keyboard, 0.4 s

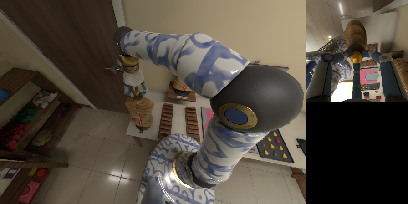R -82 414 321, 0 100 0, 75 0 66, 31, tips 0 -24 147, 20 12 146, -21 11 147. Base. Camera 830, 0 84 53, 100 0 0

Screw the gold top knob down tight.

> q47 z2 index 1 0 0 middle -1 1 0
